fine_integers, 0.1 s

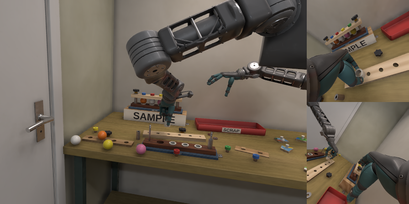R 356 -263 1098, 38 32 -87, 67 55 50, 96, tips 15 -12 123, 21 106 124, 4 106 125, -13 107 122. L 451 68 946, 0 0 -100, -77 64 1, 13, tips 15 -27 124, 15 -66 125, 7 -45 63, -10 -42 56. Base. Camera -126 874 1263, 63 -75 -22, -76 -65 6
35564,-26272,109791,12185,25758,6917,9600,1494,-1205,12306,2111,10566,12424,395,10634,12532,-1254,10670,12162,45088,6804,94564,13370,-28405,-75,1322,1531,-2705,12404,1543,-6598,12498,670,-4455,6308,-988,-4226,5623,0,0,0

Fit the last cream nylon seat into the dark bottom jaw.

35546,-26281,109747,12193,25756,6903,9600,1492,-1200,12307,2112,10562,12425,393,10631,12533,-1256,10666,12164,42762,11864,94516,13332,-28348,-66,34,1704,-5123,11617,1903,-4295,11690,670,-4458,6299,-983,-4145,5668,-11,-6,0
